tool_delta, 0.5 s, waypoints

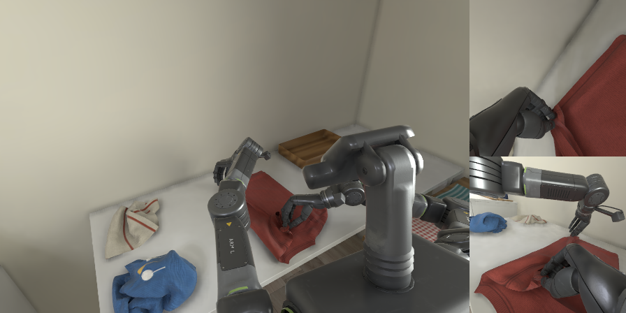R 145 644 633, -50 82 -28, -78 -29 56, 0, tips 14 40 124, 21 54 126, 3 53 124, -13 53 122, -29 55 110. L -67 642 862, -30 94 -17, 49 0 -87, 0, tips 15 -41 125, 22 -55 126, 3 -52 124, -13 -54 123, -28 -55 110. Base. Camera 675, -2 51 86, 100 5 0

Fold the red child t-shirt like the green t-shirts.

R500500500500500500536t501481500i500518499m501519501r501519499l502519499 L500500500500500500536t500521500i499482499m501479501r500482500l501480499 B500500500
